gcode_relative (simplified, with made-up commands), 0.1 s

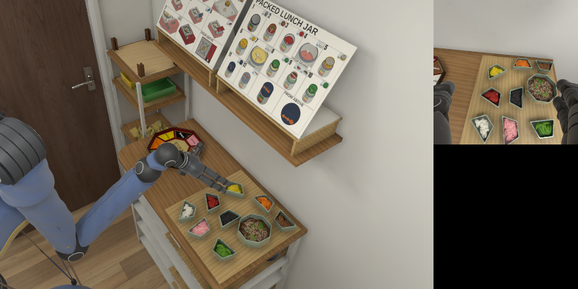R 579 -526 326, 62 -27 -74, -39 -92 1, 152, tips 0 -92 177, 15 90 178, -15 90 178. Base. Camera -258 -966 1369, 65 32 -69, 48 -88 4

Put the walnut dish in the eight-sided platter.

G91 G1 X-2.2 Y-1.8 Z-3.1 A1.1 B0.2 C-1.0 S150.1
M100 (thumb) 0.0 7.9 -0.1
M100 (index) 0.0 -7.8 -0.1
M100 (middle) 0.0 -7.8 -0.1
